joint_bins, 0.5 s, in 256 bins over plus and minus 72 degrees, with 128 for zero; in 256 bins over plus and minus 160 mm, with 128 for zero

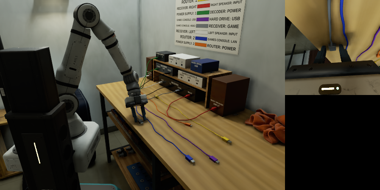R joints 58 17 137 -53 46 143, 125 -348 17, -53 -23 -82, 39 -92 1, 37. Torso joints 353. Base. Camera -763 -423 491, 93 6 -36, 5 -100 -3

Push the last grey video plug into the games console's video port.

128 128 128 128 128 128 0 128 128 128 128
